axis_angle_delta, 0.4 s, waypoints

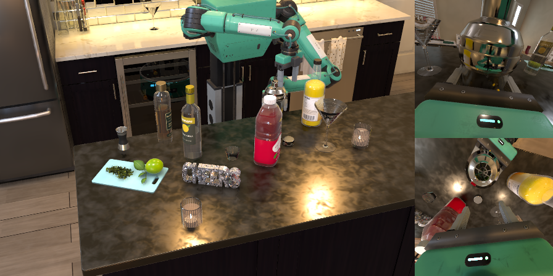R 658 -63 250, 0 1 -100, -28 96 1, 70. L 603 -84 109, 87 -50 0, -50 -87 -1, 79. Base. Camera 2135 -982 1042, -79 31 -52, 37 93 -2

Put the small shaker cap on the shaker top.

right position: 6.3 -0.4 -6.0; rotation: -0.03 -0.04 1.00 36.1
left rotation: 0.61 -0.73 -0.32 0.2; gripper: 7.0
base: 0.0 0.0 0.0
